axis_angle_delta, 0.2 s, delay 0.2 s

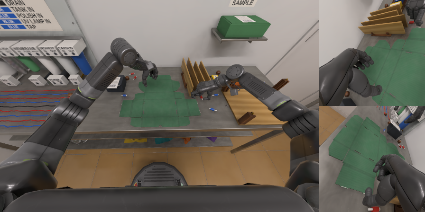R 501 -250 75, 1 6 -100, 16 99 6, 28, tips 17 17 107, 16 75 108, 6 44 74, -10 40 66, -22 39 60. L 540 39 190, 1 0 -100, -79 61 -1, 60, tips 15 -10 125, 21 -85 126, 4 -85 125, -12 -85 122, -27 -86 109. Base. Head -1 51. Camera 88 -3 573, 59 -1 -81, -2 -100 0

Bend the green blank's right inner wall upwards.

right position: 0.2 0.1 -2.4; gripper: 2.5; thumb: 0.0 0.3 -0.1; index: 0.0 -0.1 0.0; middle: 0.1 0.0 0.0; ring: 0.0 0.0 0.0; little: 0.1 0.0 0.0
left position: -1.7 -0.2 -4.3; rotation: -0.01 0.01 -1.00 18.8; gripper: 5.7; thumb: -0.1 -0.1 0.0; index: 0.0 0.1 0.0; middle: 0.0 0.2 0.0; ring: 0.0 0.1 0.0; little: 0.0 0.0 0.0
base: 0.0 0.0 0.0
